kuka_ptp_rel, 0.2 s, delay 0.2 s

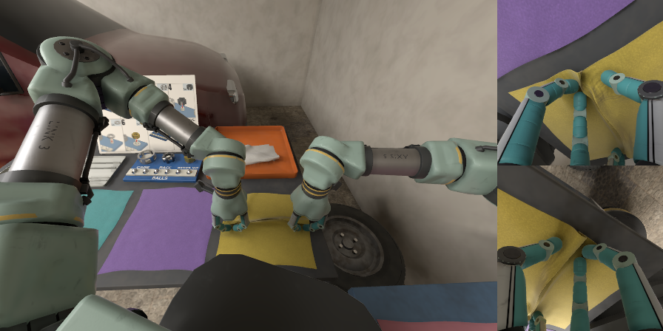R joints 96 19 -100 113 -117 96 45, 406 -31 15, -1 0 -100, -94 -34 1, 22, tips 0 -34 146, 10 6 146, -10 6 147. L joints -64 146 55 135 -108 72 94, 346 154 15, -1 0 -100, 94 34 -1, 24, tips 0 38 146, 10 -5 147, -10 -6 147. Torso joints 240. Base. Head 18 42. Camera 104 26 483, 71 23 -67, 31 -95 0

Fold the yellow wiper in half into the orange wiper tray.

R: GRIP(22.2)
L: GRIP(39.5)
